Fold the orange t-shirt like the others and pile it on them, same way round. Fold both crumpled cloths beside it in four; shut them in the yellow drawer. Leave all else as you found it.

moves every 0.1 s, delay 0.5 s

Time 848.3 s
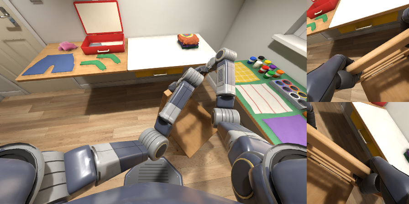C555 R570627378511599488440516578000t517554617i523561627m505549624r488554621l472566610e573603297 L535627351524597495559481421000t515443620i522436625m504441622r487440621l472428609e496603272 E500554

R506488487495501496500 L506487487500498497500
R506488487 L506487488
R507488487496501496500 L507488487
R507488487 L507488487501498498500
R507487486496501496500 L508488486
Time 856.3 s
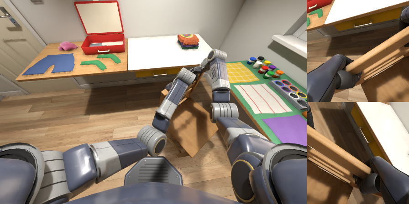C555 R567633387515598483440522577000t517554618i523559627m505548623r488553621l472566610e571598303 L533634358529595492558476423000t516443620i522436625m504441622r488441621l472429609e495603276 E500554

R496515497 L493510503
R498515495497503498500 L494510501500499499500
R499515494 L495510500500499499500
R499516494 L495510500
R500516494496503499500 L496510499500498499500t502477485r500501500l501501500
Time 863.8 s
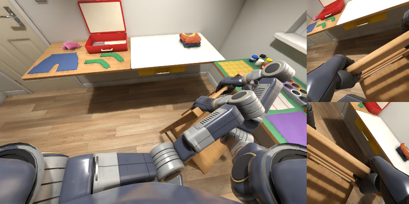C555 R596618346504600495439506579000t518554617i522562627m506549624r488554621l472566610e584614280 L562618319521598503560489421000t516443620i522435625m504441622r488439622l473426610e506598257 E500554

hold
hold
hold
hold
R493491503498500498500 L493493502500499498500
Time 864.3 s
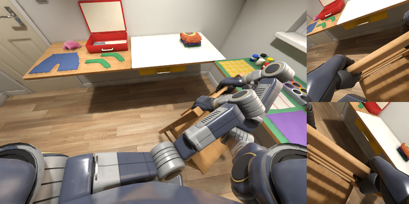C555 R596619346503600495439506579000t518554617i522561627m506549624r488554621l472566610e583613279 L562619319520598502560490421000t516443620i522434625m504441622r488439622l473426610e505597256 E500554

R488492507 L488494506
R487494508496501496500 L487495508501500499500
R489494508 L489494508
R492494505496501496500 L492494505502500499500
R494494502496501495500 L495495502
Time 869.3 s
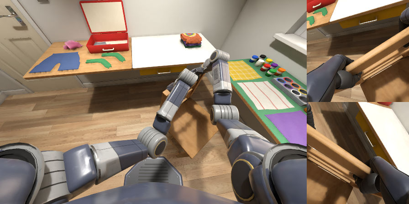C555 R568633385513598484440520577000t518554618i522560627m506548623r488554621l472565609e572600301 L534633356529595493557477422000t516443620i522435625m504442622r488441621l472427610e495604275 E500554

R493515497 L493510504499499499500
R494515497496502498500 L494511504
R495516496495502498500 L495511503500499499500t502478485l500501500
R497515493 L497509500
L499508497
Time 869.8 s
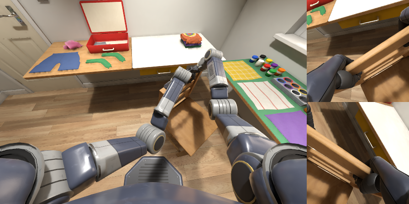C555 R564635390515597483441523577000t518554618i522560627m506548623r488553621l472565609e569594306 L531635361530595491557475422000t516443620i522435625m504442622r488441621l472427610e494603278 E500554

hold
Ll501502499
R502522487498501501500t501513493i498479492m499495497l501498500 L502513495501500501500t501483490i498515496r500501500l501501500
Rt500504498i499493498m500498499r500499500l500499500 Lt500494497i499505499m500501500
R502522485495502500500t500499500i499501500m500501500r500501500l500501500 Lt500501500i500499500m500499500r500499500l500498501
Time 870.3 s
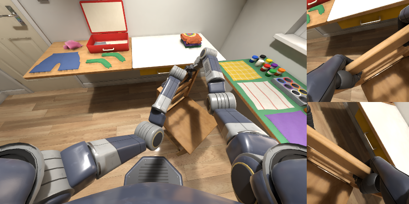C555 R561636394517597482441524577000t518554618i522560627m506548623r488553621l471565609e567589309 L528637365531595490557474422000t516443620i522436625m504442622r488441621l472428610e493602281 E500554

Rt500498500i499503500m501503500r500503500l501503500 L502512494t500502500i501498500m500498500r500497500l500496500
Rt500497500i500503499m501504500r500504500l501504500 Lt500503500i500497500m500496500r500496500l500495500
Rt499495501i500503500m501505501r500505500l501504500 Lt500504500i500497499m500495500r500495500l501494500
Rt497477506i499510499m501516502r500514501l502509500 L502512493500498499500t499526504i499487500m500489502r500490500l501488500
Rt496460506i499515498m501529502r500516500l504517499 Lt499536505i499480500m500479503r500484501l501482498
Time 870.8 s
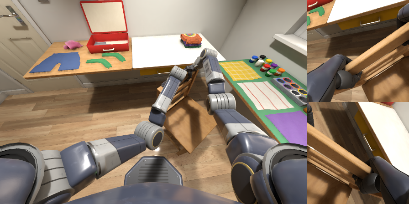C555 R561636396516597485440522577000t518553618i524559627m506547623r488553621l471565610e567590309 L528637366529595491556475421000t516443620i522435625m504442622r488442621l471429610e493602281 E500554

Rt497451503i499520498m499527501r500519501l503522498 Lt499542504i499474501m500474503r500477501l500479494
Rt499464501i499522499m499524501r500522501l502523495 L501512494t499537501i499474499m500471501r500472500l501484494
Rt500476501i499524500m497523501r500528501l502519493 Lt500530500i500482499m500476500r500477501l500489494
Rt500484500i500521499m498524500r500523500l502512494 Lt500521499m500483500r500483499l500494497
Rm498519499r500515499 Lt500513498r500491499
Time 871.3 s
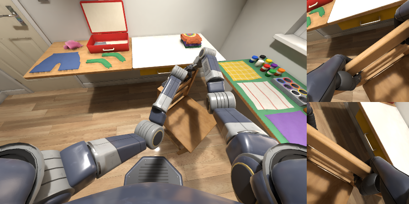C555 R561636395518597483440525576000t518547619i522566627m507554624r488560621l469571610e566589310 L528637366528596490556475421004t516451621i522429625m504436623r488435621l471420610e494601282 E500554

Rt500494499i500505499m499510499r500509499 Lr500493499l500499500
Rr500506499
Rl501501500
hold
hold
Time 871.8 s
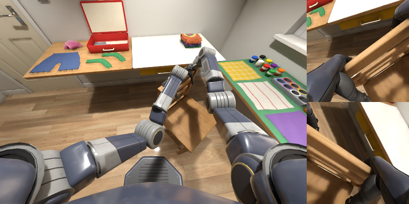C555 R561635396519597483440525576090t515493625i521601625m505596626r488597623l471602604e566589310 L528637366527596490557475421095t515506625i521395624m504397626r488400622l472397603e494601282 E500554

hold
hold
hold
hold
hold
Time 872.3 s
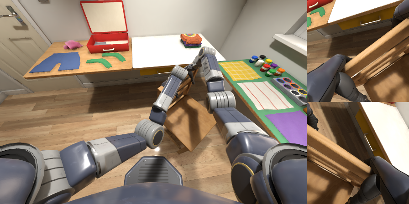C555 R561635396519597483440525576096t515488623i521605625m504606625r488607621l470604602e566589310 L528637366527596490557475421096t515512623i521396625m504394626r488393621l472396602e494601282 E500554

R507528484497503504500 L502514494
R508528485 L503513495502498498500
R509528486497503505500 L503513497
R509528488498503505500 L504513498502499499500
R510528489498503505500 L504513499503499499500
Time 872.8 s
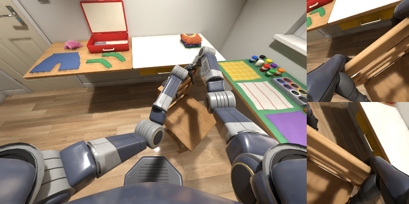C555 R561634396520597484440525576096t515488623i521605625m504606625r488607621l470604603e566588311 L528637366527596490557475421096t515512623i521396625m504394626r488393621l472396602e494601282 E500554

R510528490498503505500 L504512499
R510527490498503505500 L504512500502498498500
R510526491498503505500 L505512501503498499500
R511525492499503505500 L505511502
R510524493 L505510502502499498500
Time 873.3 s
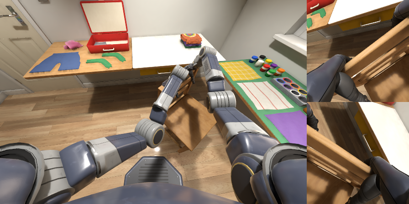C555 R561634397518597485440523576096t515488623i521605625m504606625r488607621l470604603e566588311 L529637368526596491557477421096t515512623i521396625m504394626r488393621l472396602e494600283 E500554

R510523494499503505500 L504510502503499499500
R510522495500503505500 L503509502
R510520495 L503508502502498499500
R509519494500503504500 L503508502503498499500
R508518494 L503507501
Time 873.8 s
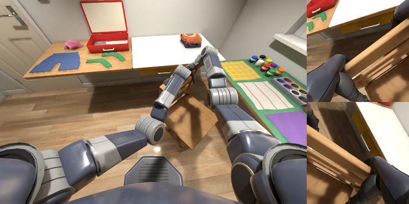C555 R563635400516598487439520577096t515488623i521605625m504606625r488607621l470604603e566584312 L530637371524597494557480421096t515512623i521396625m504394626r488393621l472396602e494597285 E500554

R508516493500502505500 L502506500503499498500
R507516492501502505500 L501506499503499499500
R507515492 L501505498
R507514492 L501505498502499499500
R506513492500503503500 L500504498
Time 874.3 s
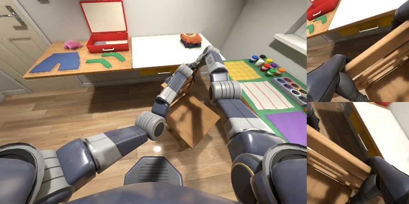C555 R565635402514598488439518577096t515488623i521605625m504606625r488607621l470604602e566577314 L532637374522597496558484420096t515512623i521396625m504394626r488393621l472396602e495593287 E500554

R505512491 L499503497
R506511491500502503500 L499502497
R506510491 L499500497502499499500
R505508492 L498499497
R504507492 L498498497
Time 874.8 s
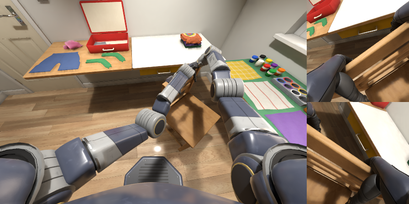C555 R566635404512599490439515578096t515488623i521605625m504606625r488607621l471604602e566574314 L534636376521598498558486420096t515512623i521396625m504394626r488393621l472396602e495591289 E500554

R504505492500502503500 L497497498
R504504491 L497495497
R504504491 L497495497502499499500
L497497497
hold
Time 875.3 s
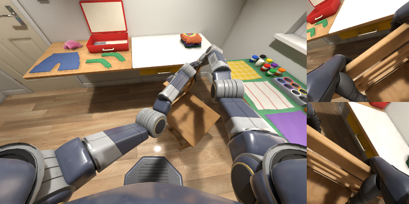C555 R567634404511599491439514578096t515488623i521605625m504606625r488607621l471604602e566575314 L535635376521598499558487420096t515512623i521396625m504394626r488393621l472396602e495590288 E500554

hold
hold
Rl501500500
hold
hold
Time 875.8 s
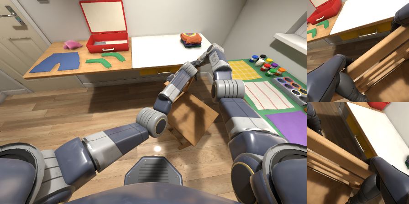C555 R567632403510599491439513578096t515488623i521605625m504606625r488607621l472605602e567575313 L535633376521598501559488420096t515512623i521396625m504394626r488393621l472396602e495589288 E500554

hold
Rl500499501
hold
hold
R504512490
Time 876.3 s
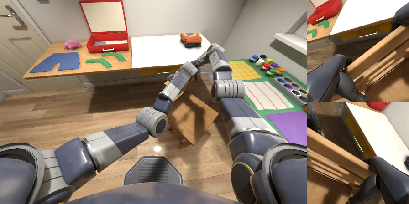C555 R567631404510599492438513578096t515488623i521605625m504606625r488607621l472605602e567576313 L535632376521598500559488420096t515512623i521396625m504394626r488393621l472396602e495589289 E500554

hold
hold
hold
hold
hold
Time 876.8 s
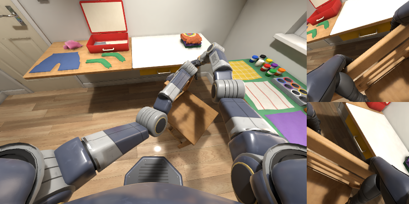C555 R567631404510599492438512578096t515488623i521605625m504606625r488607621l472604602e567575314 L535632376520598500558488420096t515512623i521396625m504394626r488393621l472396602e496589289 E500554

hold
hold
hold
hold
Rl500501500
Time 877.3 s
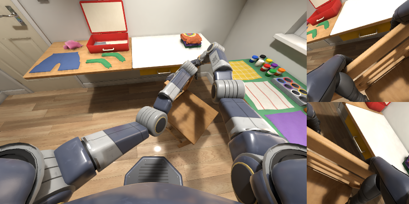C555 R567630405510599493438512578096t515488623i521605625m504606625r488607621l472604602e567576314 L535632377520598500558488420096t515512623i521396625m504394626r488393621l472396602e496588289 E500554

hold
hold
hold
Rl501501499
hold
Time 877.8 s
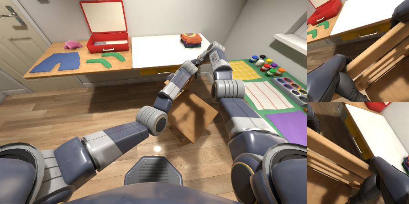C555 R567629405510599494438511578096t515488623i521605625m504606625r488607621l472604602e567576314 L535632377520598500558488420096t515512623i521396625m504394626r488393621l472396602e496588290 E500554

hold
Rl500503498
hold
hold
Rl499504498
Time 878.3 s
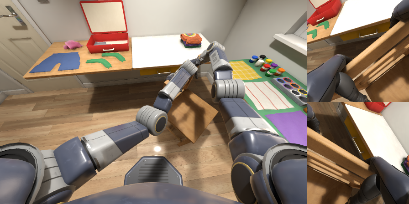C555 R567628406511599494438511578096t515488623i521605625m504606625r488607621l472603603e567575314 L535631377520598499558488420096t515512623i521396625m504394626r488393621l472396602e496588290 E500554

Rl499504498
Rl499504498
hold
hold
hold
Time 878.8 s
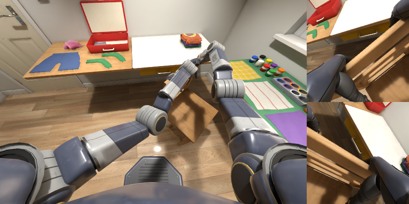C555 R567628406511599495438511578096t515488623i521605625m504606625r488607621l473602603e567575314 L535631377520598499558488420096t515512623i521396625m504394626r488393621l472396602e496587290 E500554

Rl501500500
hold
hold
Rl501499501
hold
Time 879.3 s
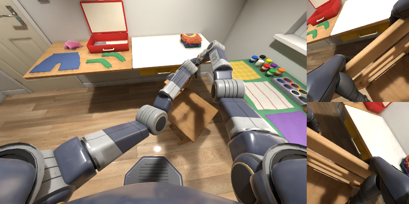C555 R567627406511599495438511578096t515488623i521605625m504606625r488607621l471606601e567575314 L535631377520598499558488420096t515512623i521396625m504394626r488393621l472396602e496587291 E500554

hold
hold
Rl501500500
hold
hold
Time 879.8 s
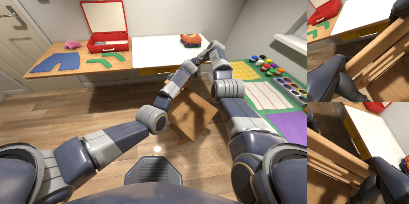C555 R566627407511599496438510578096t515488623i521605625m504606625r488607621l471606601e567575314 L535631377519598499558488420096t515512623i521396625m504394626r488393621l472396602e496587291 E500554

Rl501499501
hold
hold
Rl501500500
hold
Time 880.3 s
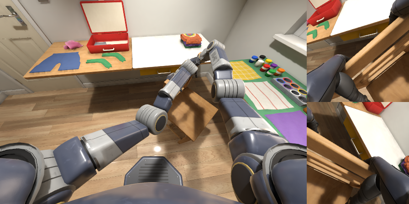C555 R566626407512599496438510578096t515488623i521605625m504606625r488607621l472605602e568575315 L535631377519598499558488420096t515512623i521396625m504394626r488393621l472396602e496587291 E500554

Rl501501500
Rl501501500
Rl501501500
Rl501501500
Rl501501500
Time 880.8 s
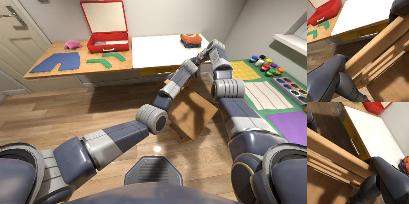C555 R566626407512599497438510578096t515488623i521605625m504606625r488607621l472603603e568575315 L535631377519598499558488420096t515512623i521396625m504394626r488393621l472396602e496587291 E500554

Rl500501500
hold
hold
Rl501501500
hold
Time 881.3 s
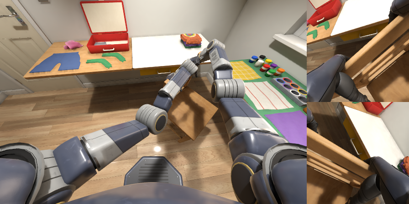C555 R566625407512599497438510578096t515488623i521605625m504606625r488607621l472604602e568575315 L535631377519598499558488420096t515512623i521396625m504394626r488393621l472396602e496587291 E500554

Rl501502499
Rl501501500
Rl501500501
Rl501500500
Rl501500500
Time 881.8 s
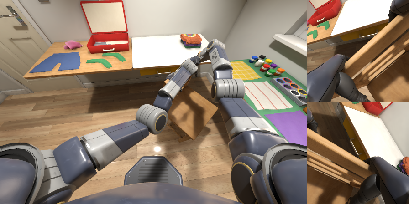C555 R566625408512599498438509578096t515488623i521605625m504606625r488607621l472604603e568575315 L535631378519598499558488420096t515512623i521396625m504394626r488393621l472396602e496587292 E500554

hold
hold
hold
hold
hold
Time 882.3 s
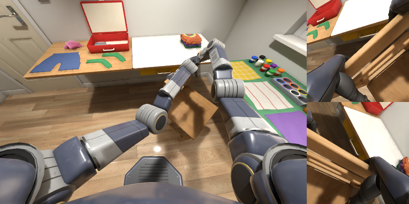C555 R566624408513599498438509578096t515488623i521605625m504606625r488607621l472605602e568575315 L535630378519598499558488420096t515512623i521396625m504394626r488393621l472396602e496586292 E500554

hold
hold
hold
Rl501501500
Rl501501500
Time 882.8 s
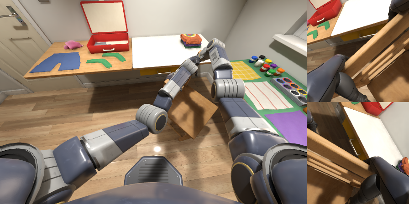C555 R566624408513599499438509578096t515488623i521605625m504606625r488607621l472604602e568575315 L535630378519598499558488420096t515512623i521396625m504394626r488393621l472396602e496586292 E500554

Rl501501500
Rl501500500
Rl501500501
Rl501500501
R512543480490504506500l501500501
